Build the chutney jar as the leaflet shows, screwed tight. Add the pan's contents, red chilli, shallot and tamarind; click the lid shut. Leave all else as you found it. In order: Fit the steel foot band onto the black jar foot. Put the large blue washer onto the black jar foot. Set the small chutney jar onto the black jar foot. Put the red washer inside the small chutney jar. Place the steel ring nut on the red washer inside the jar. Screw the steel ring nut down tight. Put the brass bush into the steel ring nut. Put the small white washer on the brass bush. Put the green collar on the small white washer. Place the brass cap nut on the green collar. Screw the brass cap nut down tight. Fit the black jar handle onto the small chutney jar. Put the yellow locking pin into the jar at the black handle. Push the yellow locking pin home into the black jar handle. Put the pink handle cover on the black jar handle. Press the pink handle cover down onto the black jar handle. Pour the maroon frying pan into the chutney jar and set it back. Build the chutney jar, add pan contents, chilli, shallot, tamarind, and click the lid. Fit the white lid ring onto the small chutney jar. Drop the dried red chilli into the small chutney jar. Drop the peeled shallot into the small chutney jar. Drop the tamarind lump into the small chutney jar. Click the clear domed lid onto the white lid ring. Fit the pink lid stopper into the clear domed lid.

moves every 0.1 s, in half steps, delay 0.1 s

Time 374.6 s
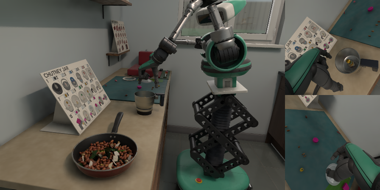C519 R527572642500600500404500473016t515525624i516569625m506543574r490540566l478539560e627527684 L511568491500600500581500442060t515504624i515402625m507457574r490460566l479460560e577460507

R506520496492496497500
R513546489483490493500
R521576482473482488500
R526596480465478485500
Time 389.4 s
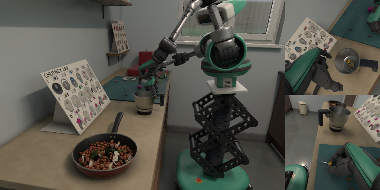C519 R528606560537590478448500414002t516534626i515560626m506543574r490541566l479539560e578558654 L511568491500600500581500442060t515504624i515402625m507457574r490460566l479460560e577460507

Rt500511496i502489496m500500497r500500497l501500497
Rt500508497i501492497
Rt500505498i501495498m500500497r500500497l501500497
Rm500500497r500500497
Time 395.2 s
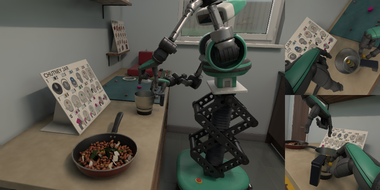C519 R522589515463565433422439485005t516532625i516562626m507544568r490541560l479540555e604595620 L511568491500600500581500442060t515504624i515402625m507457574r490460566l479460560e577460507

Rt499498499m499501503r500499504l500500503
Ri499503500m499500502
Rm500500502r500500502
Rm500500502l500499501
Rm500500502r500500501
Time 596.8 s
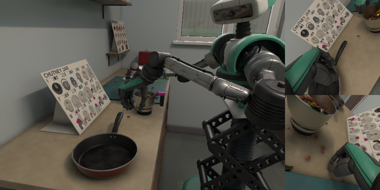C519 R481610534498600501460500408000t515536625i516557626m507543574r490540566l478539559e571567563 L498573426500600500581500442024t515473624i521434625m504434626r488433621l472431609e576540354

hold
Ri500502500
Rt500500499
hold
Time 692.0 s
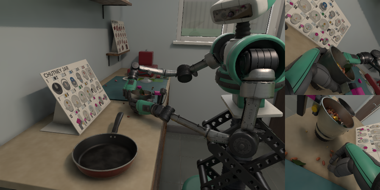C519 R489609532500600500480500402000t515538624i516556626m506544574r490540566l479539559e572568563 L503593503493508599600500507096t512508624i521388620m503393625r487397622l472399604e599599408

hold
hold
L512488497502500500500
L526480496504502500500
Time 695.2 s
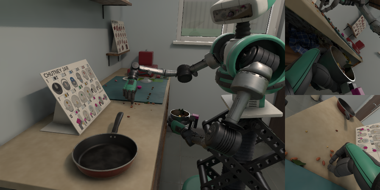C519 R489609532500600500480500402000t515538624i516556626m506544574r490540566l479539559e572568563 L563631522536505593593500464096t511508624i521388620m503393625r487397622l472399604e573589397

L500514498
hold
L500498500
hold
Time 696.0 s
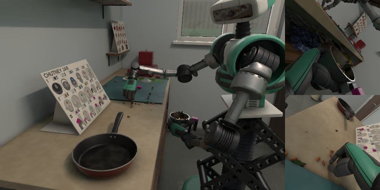C519 R489609532500600500480500402000t515538624i516556626m506544574r490540566l479539559e572568563 L563634522536505593593499464096t511508624i521388620m503393625r487397622l472399604e572589399

hold
hold
hold
hold
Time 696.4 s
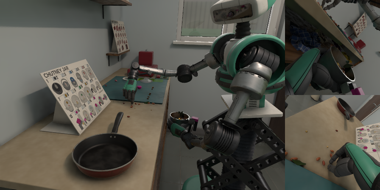C519 R489609532500600500480500402000t515538624i516556626m506544574r490540566l479539559e572568563 L563634522536505593593499464096t511508624i521388620m503393625r487397622l472399604e572589399

hold
hold
hold
hold
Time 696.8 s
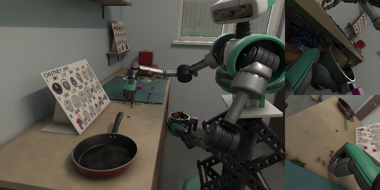C519 R489609532500600500480500402000t515538624i516556626m506544574r490540566l479539559e572568563 L563634522536505593593499464096t511508624i521388620m503393625r487397622l472399604e572589399

hold
hold
hold
hold
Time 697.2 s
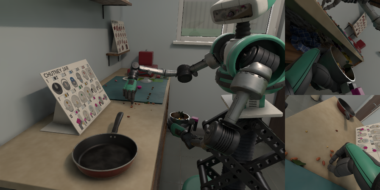C519 R489609532500600500480500402000t515538624i516556626m506544574r490540566l479539559e572568563 L563634522536505593593499464096t511508624i521388620m503393625r487397622l472399604e572589399

hold
hold
hold
hold
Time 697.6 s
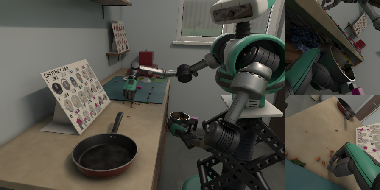C519 R489609532500600500480500402000t515538624i516556626m506544574r490540566l479539559e572568563 L563634522536505593593499464096t511508624i521388620m503393625r487397622l472399604e572589399

hold
hold
hold
hold
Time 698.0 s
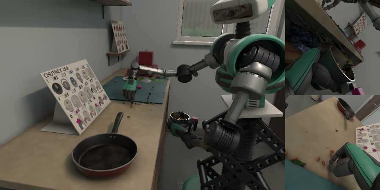C519 R489609532500600500480500402000t515538624i516556626m506544574r490540566l479539559e572568563 L563634522536505593593499464096t511508624i521388620m503393625r487397622l472399604e572589399

hold
hold
hold
hold
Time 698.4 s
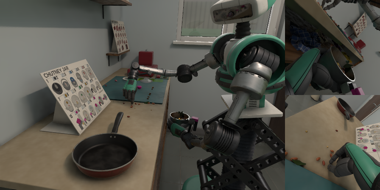C519 R489609532500600500480500402000t515538624i516556626m506544574r490540566l479539559e572568563 L563634522536505593593499464096t511508624i521388620m503393625r487397622l472399604e572589399

hold
hold
hold
hold
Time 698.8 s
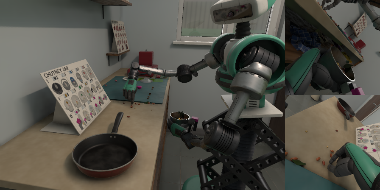C519 R489609532500600500480500402000t515538624i516556626m506544574r490540566l479539559e572568563 L563634522536505593593499464096t511508624i521388620m503393625r487397622l472399604e572589399

hold
hold
hold
hold
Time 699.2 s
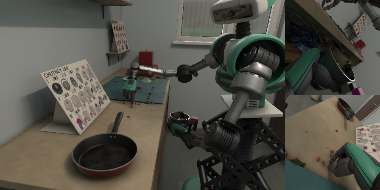C519 R489609532500600500480500402000t515538624i516556626m506544574r490540566l479539559e572568563 L563634522536505593593499464096t511508624i521388620m503393625r487397622l472399604e572589399

hold
hold
hold
hold
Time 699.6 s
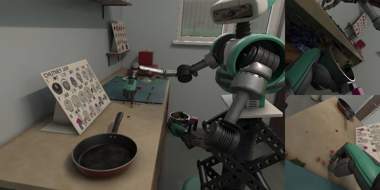C519 R489609532500600500480500402000t515538624i516556626m506544574r490540566l479539559e572568563 L563634522536505593593499464096t511508624i521388620m503393625r487397622l472399604e572589399

hold
hold
hold
hold
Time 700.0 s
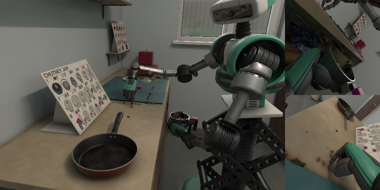C519 R489609532500600500480500402000t515538624i516556626m506544574r490540566l479539559e572568563 L563634522536505593593499464096t511508624i521388620m503393625r487397622l472399604e572589399

hold
hold
hold
hold
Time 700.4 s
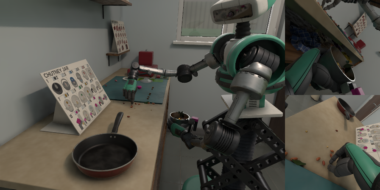C519 R489609532500600500480500402000t515538624i516556626m506544574r490540566l479539559e572568563 L563634522536505593593499464096t511508624i521388620m503393625r487397622l472399604e572589399

hold
hold
hold
hold
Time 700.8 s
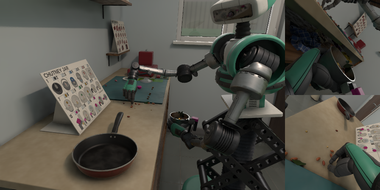C519 R489609532500600500480500402000t515538624i516556626m506544574r490540566l479539559e572568563 L563634522536505593593499464096t511508624i521388620m503393625r487397622l472399604e572589399

hold
hold
hold
hold
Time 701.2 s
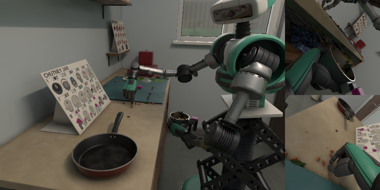C519 R489609532500600500480500402000t515538624i516556626m506544574r490540566l479539559e572568563 L563634522536505593593499464096t511508624i521388620m503393625r487397622l472399604e572589399

hold
hold
hold
hold
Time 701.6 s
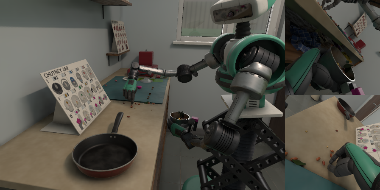C519 R489609532500600500480500402000t515538624i516556626m506544574r490540566l479539559e572568563 L563634522536505593593499464096t511508624i521388620m503393625r487397622l472399604e572589399

hold
hold
hold
hold
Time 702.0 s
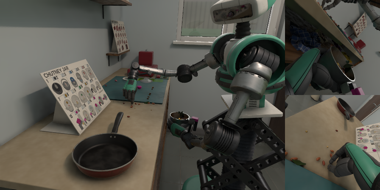C519 R489609532500600500480500402000t515538624i516556626m506544574r490540566l479539559e572568563 L563634522536505593593499464096t511508624i521388620m503393625r487397622l472399604e572589399

hold
hold
hold
hold
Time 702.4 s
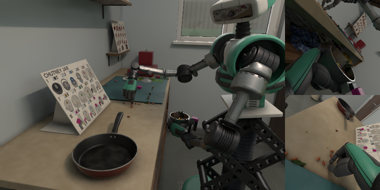C519 R489609532500600500480500402000t515538624i516556626m506544574r490540566l479539559e572568563 L563634522536505593593499464096t511508624i521388620m503393625r487397622l472399604e572589399

hold
hold
hold
hold
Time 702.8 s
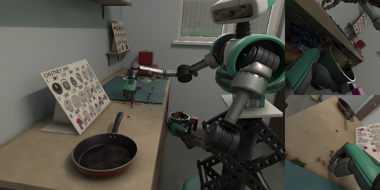C519 R489609532500600500480500402000t515538624i516556626m506544574r490540566l479539559e572568563 L563634522536505593593499464096t511508624i521388620m503393625r487397622l472399604e572589399

hold
hold
hold
hold
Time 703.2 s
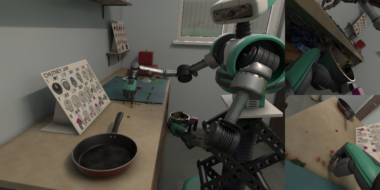C519 R489609532500600500480500402000t515538624i516556626m506544574r490540566l479539559e572568563 L563634522536505593593499464096t511508624i521388620m503393625r487397622l472399604e572589399

hold
hold
hold
hold
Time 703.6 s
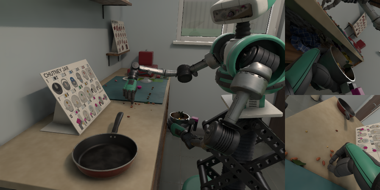C519 R489609532500600500480500402000t515538624i516556626m506544574r490540566l479539559e572568563 L563634522536505593593499464096t511508624i521388620m503393625r487397622l472399604e572589399

hold
hold
hold
hold
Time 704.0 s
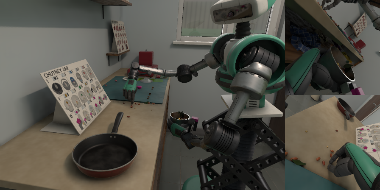C519 R489609532500600500480500402000t515538624i516556626m506544574r490540566l479539559e572568563 L563634522536505593593499464096t511508624i521388620m503393625r487397622l472399604e572589399

hold
hold
hold
hold
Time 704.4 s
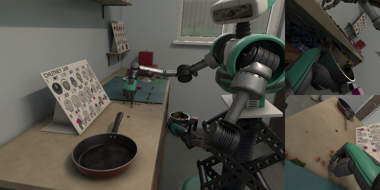C519 R489609532500600500480500402000t515538624i516556626m506544574r490540566l479539559e572568563 L563634522536505593593499464096t511508624i521388620m503393625r487397622l472399604e572589399

hold
hold
R502500502500496500500 L492494501
R504500504500494500500 L482490503
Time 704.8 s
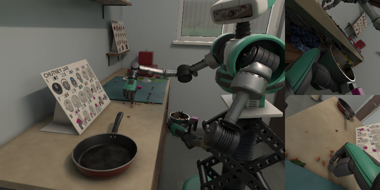C519 R489609532500600500480500402000t515538624i516556626m506544574r490540566l479539559e572568563 L563634522536505593593499464096t511508624i521388620m503393625r487397622l472399604e572589399

R504500504500494500500 L470486506
R506502503 L466486507500500498500
R506502503 L466488505
L470492504
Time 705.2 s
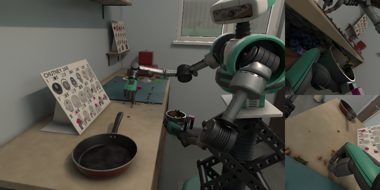C519 R490609533500600500484500401000t515538624i516556626m506544574r490540566l479539559e572568564 L556632523536504593593499464096t511508624i521388620m503393625r487397622l472399604e570588400

L472492504500498500500
L474494504
L478496504
L482496503e483492509
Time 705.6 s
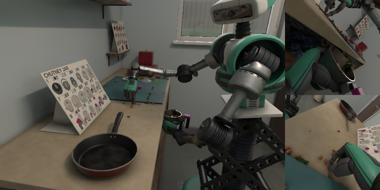C519 R490609533500600500484500401000t515538624i516556626m506544574r490540566l479539559e572568564 L550632524536504593593499464096t511508624i521388620m503393625r487397622l472399604e567587401

L490496503e486494505
L496496500e494496502
R502498498
hold
